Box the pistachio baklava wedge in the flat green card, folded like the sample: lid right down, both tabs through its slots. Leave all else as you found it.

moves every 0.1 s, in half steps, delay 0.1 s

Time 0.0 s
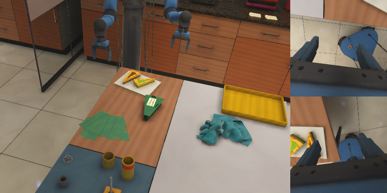C538 R449740659505599490406507532094e455698743 L579731690495599491406498533094e566697770

hold
R500504500 L500504500
R500514500e500514500 L500514500e500514500
R500528500e500532500 L500528502e500532500
R500540500e500542500 L500540500e500542500
R500548500e500542502 L500548500e500542502
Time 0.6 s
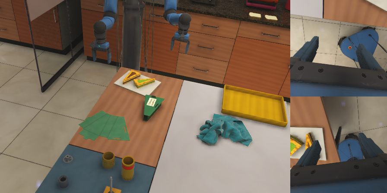C538 R449745659505599490406508532094e455701743 L579736690495599491406498533094e566701770

R500550500e500540502 L500550500e499542504
R500544502e500540502 L500544500e500540502
R500540502e500540500 L500538500e500540500
R500538500e500540500 L500538500e500540500
R500536500e500540500 L500538500e500540500
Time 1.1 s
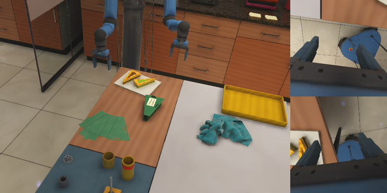C538 R449758659505599490406508532094e455713743 L579748690495599491406498533094e566712770

R500538500e500540500 L500538500e500540500
R500538500e500540500 L500538500e500540500
R500538500e500540500 L500538500e500540500
R500536500e500540500 L500536500e500540500
R500530500e500540498 L500530500e500540498
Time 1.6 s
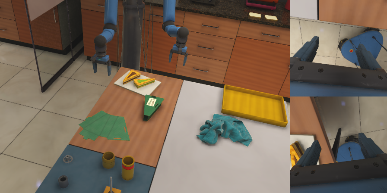C538 R449769659505599490406508532094e455724743 L579759690495599491406498533094e566724770

R500518500e500530498 L500518500e501530496
hold
hold
hold
hold
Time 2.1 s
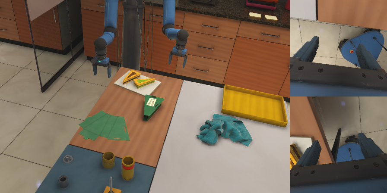C538 R449772659505599490406508532094e455730743 L579763690495599491406498533094e566730769

hold
L476482480485516505478
L452464458469534510500
L438464450466540512500
L431470445468542514500
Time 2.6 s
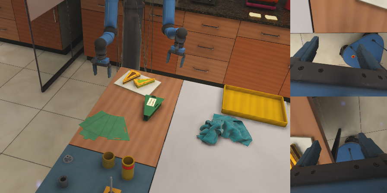C538 R449772659505599490406507532094e455730743 L572758684487597478412499548094e565730770

L426478440470544516500
L422486439473544517500
L415490436473544519500
L411494433473542521500
L409504435478538524500
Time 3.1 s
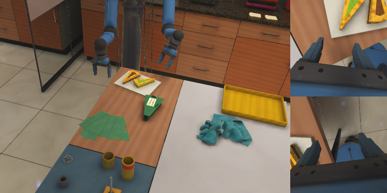C538 R449772659505599490406507532094e455730743 L549753668460585465440505580072e564728765

L412518439484536525500
L431546454493528526500
L454568470499516527500
L477548486501508518500
L495516497
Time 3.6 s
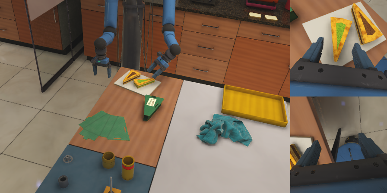C538 R449772659505599490406507532094e455730743 L530764656433569472461500592072e564724753

hold
hold
L476514492500500500497
L452532484500498500496
L448544483
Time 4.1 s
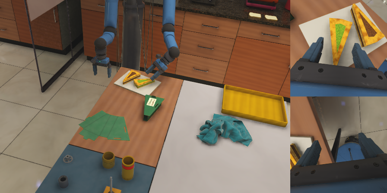C538 R449772659505599490406507532094e455730743 L527767654432568472461500592071e563723751

L459548485500500500497
L478538492
L496526499
L502514502
L502506500
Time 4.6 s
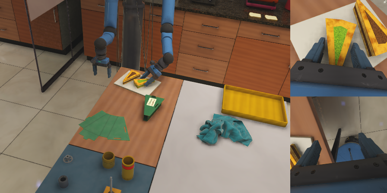C538 R449772659505599490406507532094e455730743 L519777652432568472461500592065e560720747

L500502500
L500502500500500498497
hold
hold
L500502502500500500496
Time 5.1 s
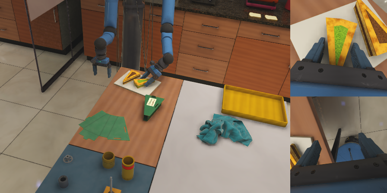C538 R449772659505599490406508532094e455730743 L519777652433568471461500592065e560720747

hold
L500502500500500500497
hold
L500502500500500500497
hold
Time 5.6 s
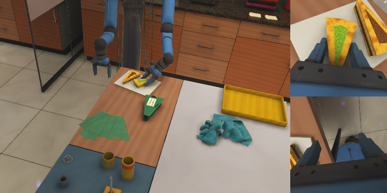C538 R449772659505599490406508532094e455730743 L520777652432568471461500592055e560720747

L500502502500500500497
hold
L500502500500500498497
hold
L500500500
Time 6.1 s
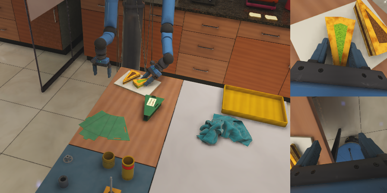C538 R449772659505599490406508532094e455730743 L520777652433568471461500592051e560720747

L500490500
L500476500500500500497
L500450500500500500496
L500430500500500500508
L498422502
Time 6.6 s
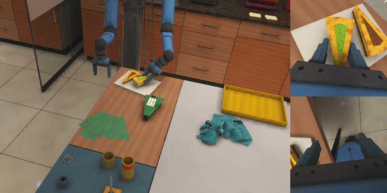C538 R449772659505599490406507532094e455730743 L520769652433568471461500592050e560721748

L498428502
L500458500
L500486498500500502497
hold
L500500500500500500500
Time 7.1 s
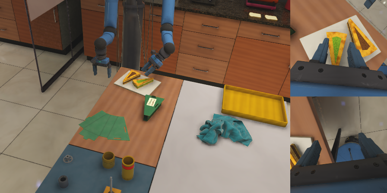C538 R449772659505599490406508532094e455730743 L519757652433568471461500592048e560721749

hold
hold
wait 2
L498510500502496498524
L498518498501494496500
L496522499503494495500
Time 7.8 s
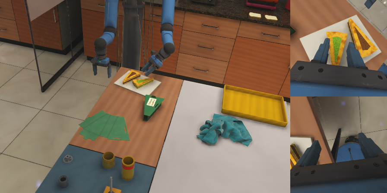C538 R449772659505599490406507532094e455730743 L519758652434569471460500592044e560721749

L496522499503492495500
L496522499503492493500
L496522501503492493497
L498530500
L500540500
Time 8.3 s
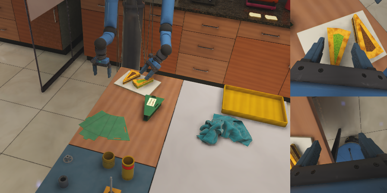C538 R449772659505599490406507532094e455730743 L518765651439573468454500589068e559722750

L500542500
L500540500
L500532500
L500522500
L500512500
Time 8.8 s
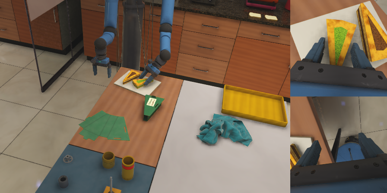C538 R449772659505599490406507532094e455730743 L518775651440573468453500588065e558722749

L500506500
hold
hold
L500500502500500500497
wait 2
L500500500
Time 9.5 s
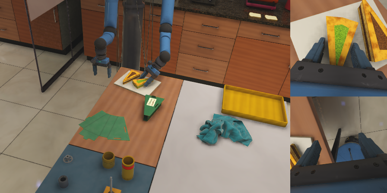C538 R449772659505599490406508532094e455730743 L518777651440573468453500588065e558722749

L500500500500500500497
hold
L500500500500500500497
hold
L500500500500500500497
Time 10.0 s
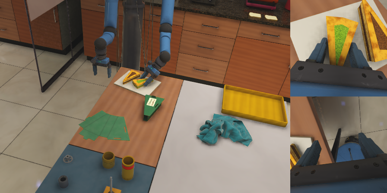C538 R449772659505599490406508532094e455730743 L518777651440573468453500588056e558722749

hold
hold
L500494500500500500497
L500488500
L500478500
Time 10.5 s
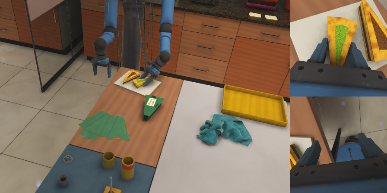C538 R449772659505599490406507532094e455730743 L518777651440573468453500588052e558722749

L500474500
L500482500
hold
hold
L500476500
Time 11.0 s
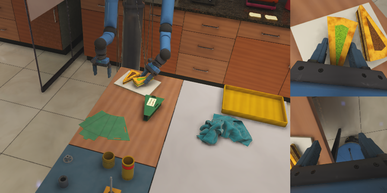C538 R449772659505599490406508532094e455730743 L518773651440573468453500588052e558722750

L500454500
L500446502
L500450502
L500470500
L500490500
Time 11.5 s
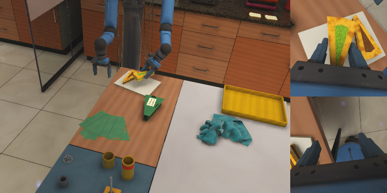C538 R449772659505599490406508532094e455730743 L518762651440573468453500588052e558722750

hold
hold
B500497502
B500489509
B500476518
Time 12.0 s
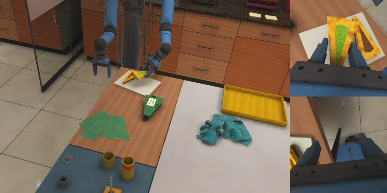C538 R450772659504599490405507532094e455730743 L518761651440573468453500588052e558722750

B500465527
B501457533
B501452537
B501450538
B501453537
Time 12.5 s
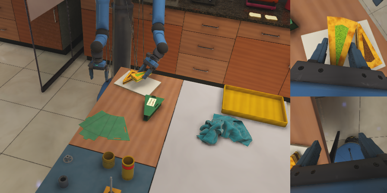C538 R445772646506599491402508520094e442730732 L514761647444573461443500582052e544722750

B501459533
B501468526
B500478518
B500490509
hold
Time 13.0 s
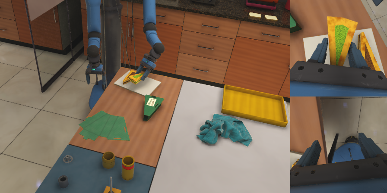C538 R442773635507599492401508510094e430730718 L511762643449573455434500576052e529722748

B500500500
B500498501
B500497502
B500496503
B500494504
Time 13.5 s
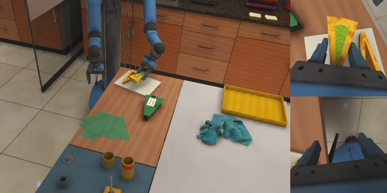C538 R443772635507599492401507510094e430730718 L512761643449573455434500575052e529722748

B500493504
B500493505
B500494506
L500498500 B500493506
B500492506
